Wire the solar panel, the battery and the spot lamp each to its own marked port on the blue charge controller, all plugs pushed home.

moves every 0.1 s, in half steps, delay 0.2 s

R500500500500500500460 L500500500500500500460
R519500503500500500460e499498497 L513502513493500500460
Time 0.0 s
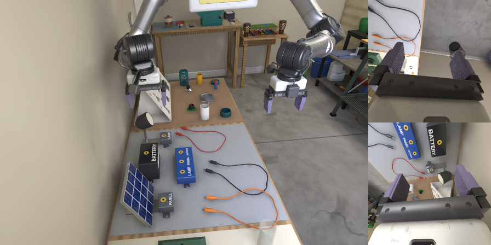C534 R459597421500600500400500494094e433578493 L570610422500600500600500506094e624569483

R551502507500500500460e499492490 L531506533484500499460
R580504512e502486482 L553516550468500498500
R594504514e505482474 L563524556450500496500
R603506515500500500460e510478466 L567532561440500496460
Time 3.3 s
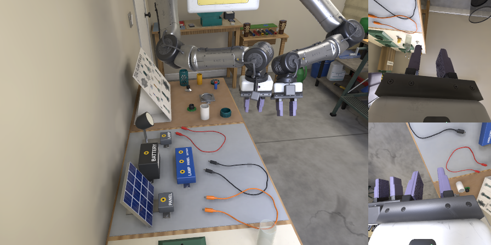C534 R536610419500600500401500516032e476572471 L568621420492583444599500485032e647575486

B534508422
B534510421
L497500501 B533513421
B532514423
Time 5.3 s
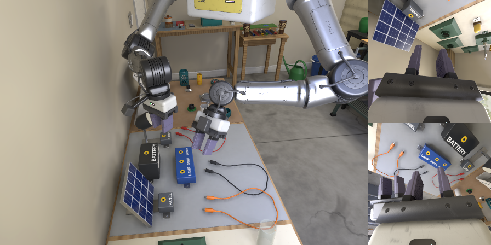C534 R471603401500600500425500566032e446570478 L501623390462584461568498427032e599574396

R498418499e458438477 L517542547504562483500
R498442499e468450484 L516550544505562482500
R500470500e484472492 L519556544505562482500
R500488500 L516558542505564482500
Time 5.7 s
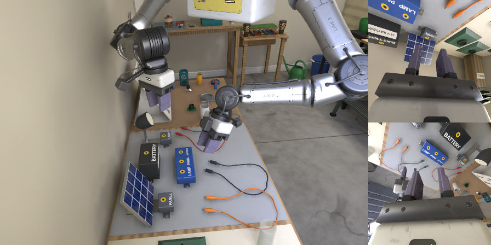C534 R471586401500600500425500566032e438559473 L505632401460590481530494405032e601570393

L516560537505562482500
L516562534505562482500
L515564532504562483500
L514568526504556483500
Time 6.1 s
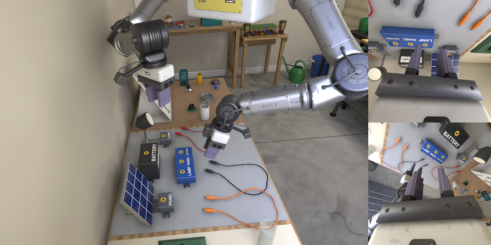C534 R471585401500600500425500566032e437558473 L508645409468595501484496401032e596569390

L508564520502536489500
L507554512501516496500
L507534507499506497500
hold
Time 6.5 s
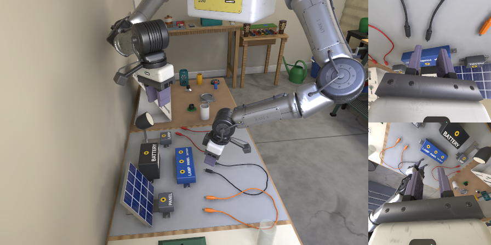C534 R471585401500600500425500566032e437558473 L510658413478597511457500410032e589572391

L498500499
hold
L498502499500500500494
L498514499
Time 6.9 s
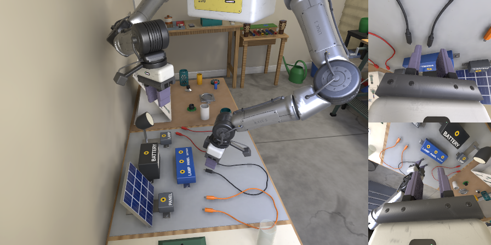C534 R471585401500600500425500566032e437558473 L511660413478597510456500410032e588572391

L496528499
L497540501
L499544502
L502538501e485512509
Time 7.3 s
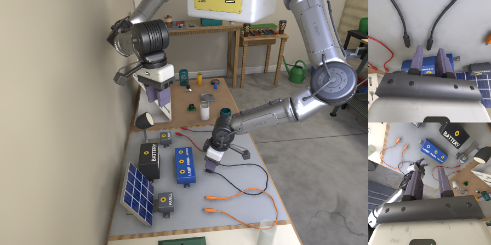C534 R471585401500600500425500566032e437558473 L510665413478597511456500410026e586575393

L500530500
L499520497
L500512500
L500506500
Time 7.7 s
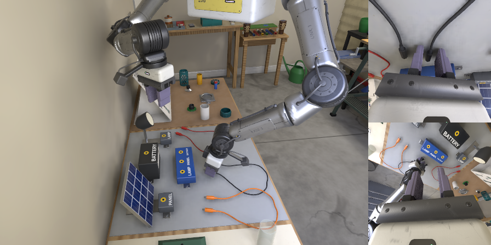C534 R471585401500600500425500566032e437558473 L510672413478597510456500410026e583577395

L500506500500500500474
hold
hold
hold
hold
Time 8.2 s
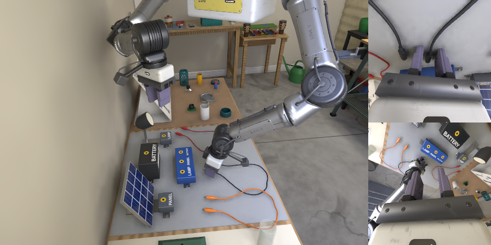C534 R471585401500600500425500566032e437558473 L510672413479597511456500410014e583577394

hold
hold
hold
L492474502499502502500
L481444504493508503500
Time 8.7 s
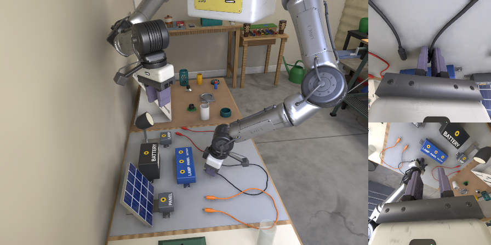C534 R471585401500600500425500566032e437558473 L510672413479597511456500410011e583577394

L461422505482524505500
L444422509470542506500
L434432509462552506500
L434446509458554506500
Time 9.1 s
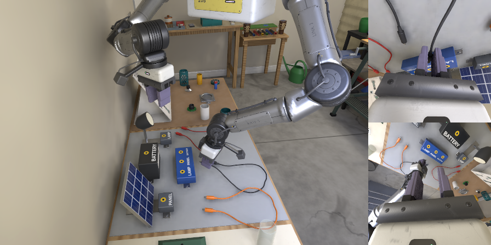C534 R471585401500600500425500566032e437558473 L503658414476597502441487420011e581573391

L434456509455554506500
L431460510454554508500
L428462510452554507500e428490496
L428466510452552504500e423488500
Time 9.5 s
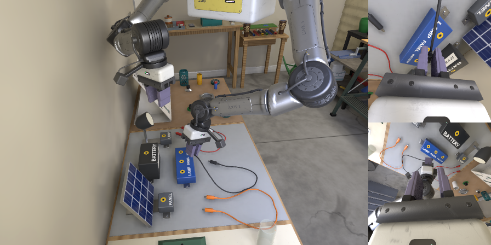C534 R471585401500600500425500566032e437558473 L488647416468593482417464457011e569572389

L428470510449550505500e426490506
L431472510449548505500
L434476509446546505500
L436478510445544504500
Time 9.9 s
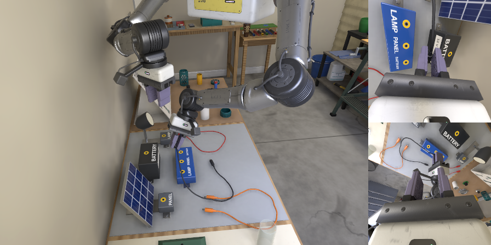C534 R471585401500600500425500566032e437558473 L473641419455581463412454507011e553569390

L441482509445542504500
L444484509442540505500
L452486507441538506500
L456490509438536507500
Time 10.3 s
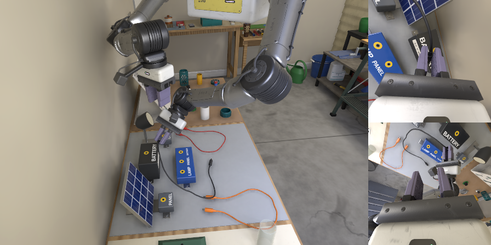C534 R471585401500600500425500566032e437558473 L460636420438561450422464552011e540568394

L462494506438532507500e450498529
L465498506441528506500e465508532
L472514506455520506500e487528534
L484532506473512504500e496534536
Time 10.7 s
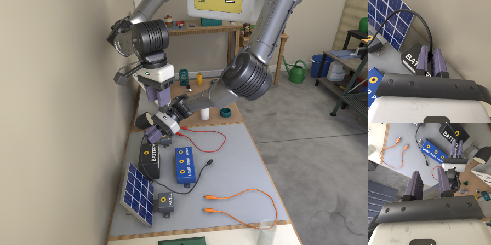C534 R471585401500600500425500566032e437558473 L451635422423533445440491579011e530568400

L492524504487506501500
hold
L499500497500500500500
hold
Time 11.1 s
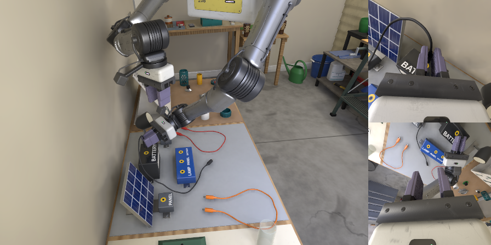C534 R471585401500600500425500566032e437558473 L449639423419524446445501583011e530573405

L500500500
L500502500
L500512500
L501520498
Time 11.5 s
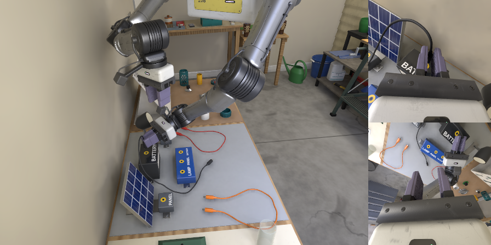C534 R471585401500600500425500566032e437558473 L449639423419524446445500583011e530573405

L501522498
L500520500
L502518501
L503516502e511516509
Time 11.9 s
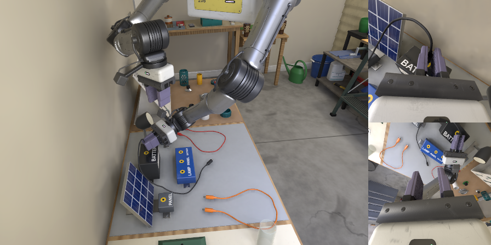C534 R471585401500600500425500566032e437558473 L449643422419524446445500583011e530575408

L506516502e515518510
L509520504e517518511
L511524502
L512524503
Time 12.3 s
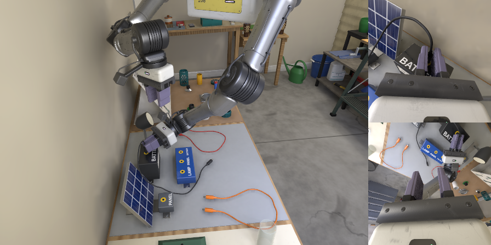C534 R471585401500600500425500566032e437558473 L449646422419522446445500583011e532578410

L512520503
hold
hold
L506510502
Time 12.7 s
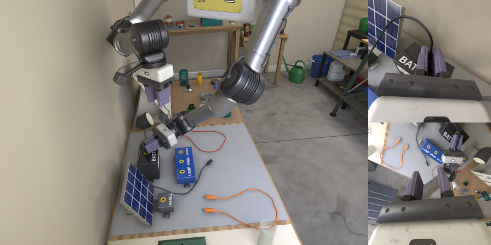C534 R471585401500600500425500566032e437558473 L449646422418521446445500583011e532579411

L502502501
L500498500
hold
hold
hold
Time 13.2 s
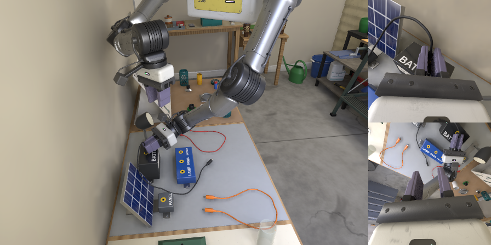C534 R471585401500600500425500566032e437558473 L449646422419524446445500583011e532578410

L502498501500500500514
hold
hold
hold
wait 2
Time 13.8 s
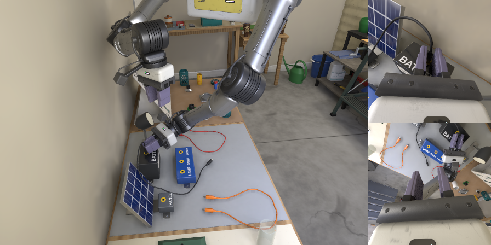C534 R471585401500600500425500566032e437558473 L449646423419524447445500583025e532578410

hold
hold
L526488512500500500507
L553476525
L579468528502494489500
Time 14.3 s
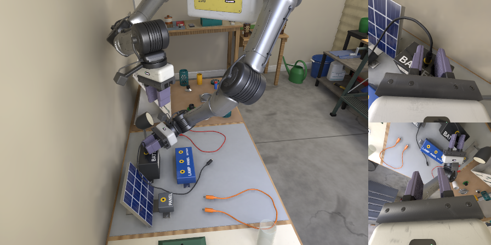C534 R471585401500600500425500566032e437558473 L453644424419524447445500583025e533578409

L587464524507490478500e543484454
L588470512514484461500e537476455
L581482501518478447500e531476460
L574492496525478440500e526476464
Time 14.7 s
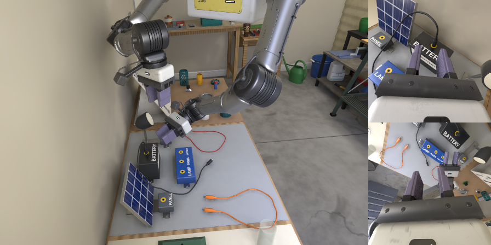C534 R471585401500600500425500566032e437558473 L469638428428540443440505580032e542575400

L573498495531480439500
L572504492536482442500
L569512493541484445500
L566520491547484447500
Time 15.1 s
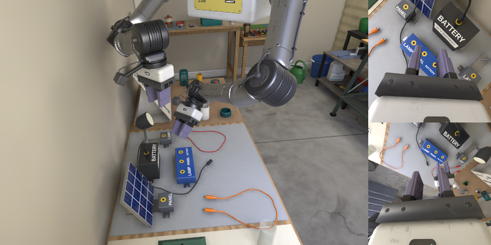C534 R471585401500600500425500566032e437558473 L484637427461576447434517573032e548570392

L563524491551484452500
L560532492555486457500
L557540494557486461500
L551550495559484469500
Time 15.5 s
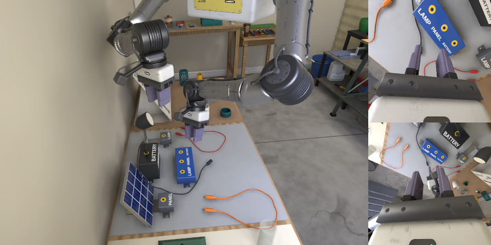C534 R471585401500600500425500566032e437558473 L498643426497597477432515572032e556566387

L544560498556484477500
L533562498539488485500
R500500500 L518558498519494493500
L507536500
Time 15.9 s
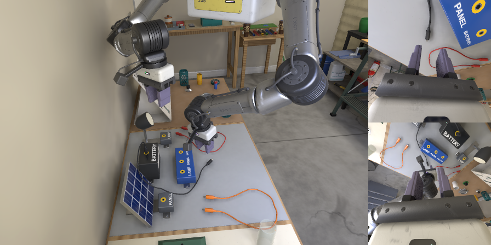C534 R471585401500600500425500566032e437558473 L507655425516598515426501567032e563568387

L503514499
hold
L498500499500500500500
hold
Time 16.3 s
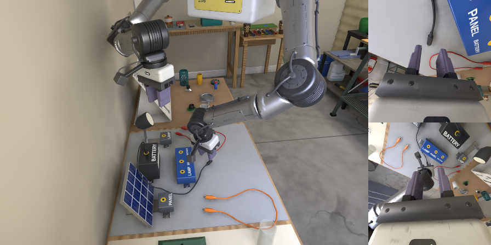C534 R471585401500600500425500566032e437558473 L508659425516597518426500567032e563570388

hold
L501514498500498500494
L501530498
L502540501500498500500
L501542503500498500500
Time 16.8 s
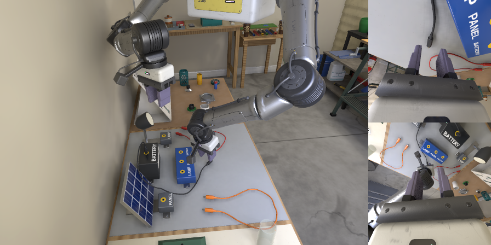C534 R471585401500600500425500566032e437558473 L508664424516597518425500566026e563571390

L500538500
L500530500
L500520500
L500512500
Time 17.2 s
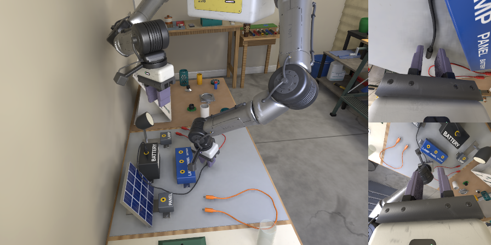C534 R471585401500600500425500566032e437558473 L508670425516597518424500565026e561575393

hold
L501502498500500500474
hold
hold
hold
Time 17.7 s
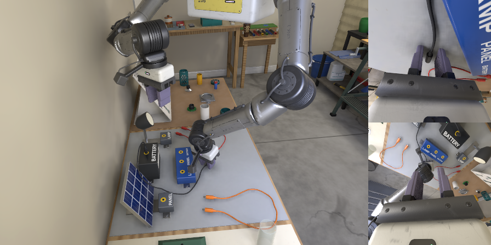C534 R471585401500600500425500566032e437558473 L508672425516597518424500565026e561576394

L500502500
hold
hold
hold
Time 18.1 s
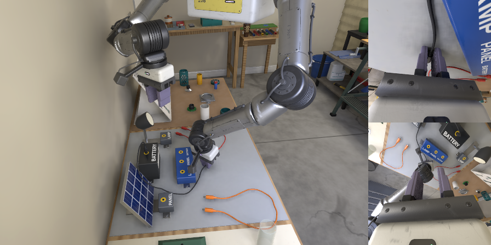C534 R471585401500600500425500566032e437558473 L508672424516597518424500565011e561576394

L493474503494500506500
L488446504485500512500
L480440506472504525500
L471450507460506536500
L467458510452508543500
